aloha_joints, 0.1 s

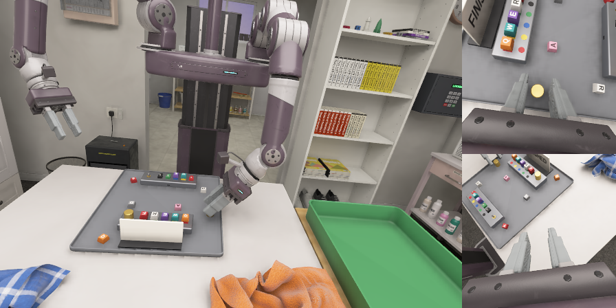R joints 55 44 40 85 60 45 13, 348 -361 172, 37 54 -76, 82 -57 0, 31. L joints -2 81 18 72 80 40 15, 444 34 34, -1 -64 -77, -100 0 1, 36. Torso joints 903. Base. Camera 1004 2 433, -91 11 -39, 7 99 13
[-0.032, 1.420, 0.316, 1.249, 1.403, 0.702, 0.258, 0.38, 0.962, 0.763, 0.705, 1.492, 1.041, 0.790, 0.235, 0.33, 0.903, 0.000, 0.000, 0.000]

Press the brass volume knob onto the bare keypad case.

[-0.033, 1.444, 0.313, 1.226, 1.407, 0.701, 0.256, 0.38, 0.962, 0.763, 0.705, 1.492, 1.041, 0.790, 0.235, 0.33, 0.903, 0.000, 0.000, 0.000]
